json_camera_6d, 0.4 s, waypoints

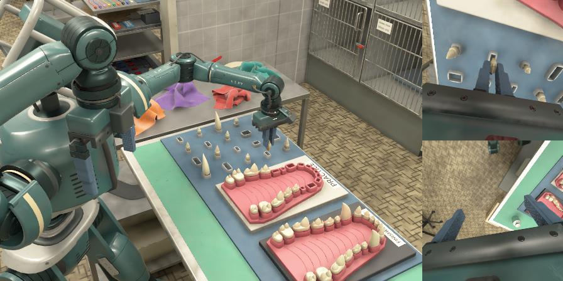R -163 39 712, 1 82 57, 35 -53 77, 110. L 194 6 1475, 1 82 57, -89 27 -37, 11. Base. Camera 910, -1 -82 -57
{"right": {"position": [-0.163, 0.039, 0.712], "rotation": [-0.937, -0.188, 0.294, 0.349, -0.533, 0.770], "gripper": 0.110}, "left": {"position": [0.194, 0.006, 1.475], "rotation": [0.460, 0.505, -0.730, -0.888, 0.273, -0.371], "gripper": 0.011}, "base": [0.000, 0.000, 0.000]}

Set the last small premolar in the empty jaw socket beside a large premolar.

{"right": {"position": [-0.163, 0.039, 0.711], "rotation": [-0.937, -0.188, 0.294, 0.349, -0.534, 0.770], "gripper": 0.110}, "left": {"position": [0.197, 0.013, 1.427], "rotation": [0.812, 0.324, -0.485, -0.583, 0.469, -0.663], "gripper": 0.000}, "base": [0.000, 0.000, 0.000]}
